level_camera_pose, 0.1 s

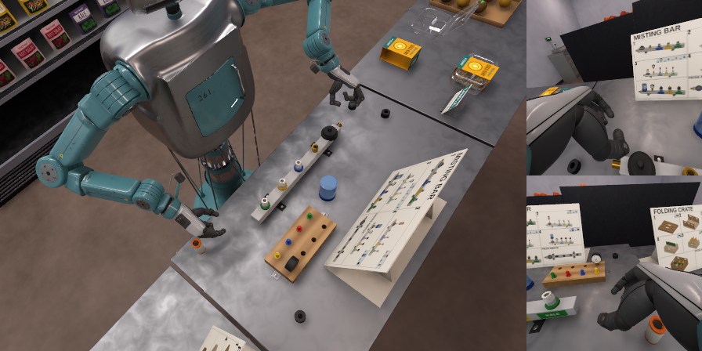R -220 943 419, 59 74 32, 42 6 -91, 28, tips 15 17 124, 15 74 125, 6 44 73. L 194 877 789, -6 90 -44, -99 1 15, 15, tips 17 -26 106, 17 -68 108, 7 -44 74. Base. Camera 1049, -8 85 52, 100 9 0
R445736355559574532542506409028t500500500i500500500m500500500 L549719447494590456401501515015t500500500i500500500m500500500 B500500500

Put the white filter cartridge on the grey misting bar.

R433736349560576523532504405028t500501500i500502500
